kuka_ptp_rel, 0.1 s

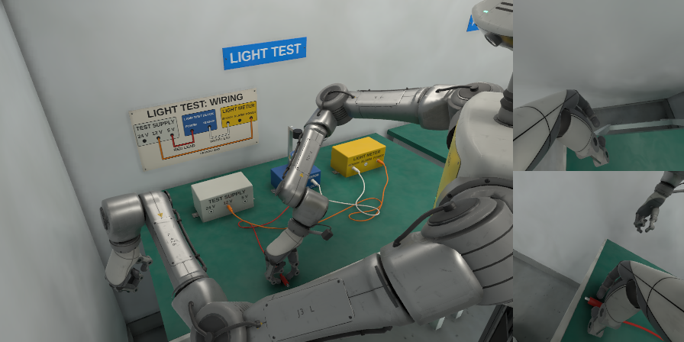R joints 74 36 -100 108 -144 34 -113, 451 25 6, -11 9 -99, 63 77 -1, 8, tips 17 34 122, 18 68 124, 7 47 80, -11 43 71. L joints 48 29 -27 75 39 -103 109, 745 257 109, -1 -54 -84, -19 -83 53, 9, tips 17 -33 122, 18 -69 124, 7 -47 80, -11 -43 71. Torso joints 772. Base. Camera 173 632 777, 43 -74 -52, -88 -48 -4

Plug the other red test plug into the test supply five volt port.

R: PTP_REL {A1 -0.04, A2 -0.09, A3 -0.02, A4 -0.15, A5 0.00, A6 -0.06, A7 -0.02}
R: GRIP(7.6)
L: PTP_REL {A1 0.04, A2 -0.02, A3 -0.02, A4 -0.11, A5 0.01, A6 0.04, A7 -0.03}
L: GRIP(8.9)
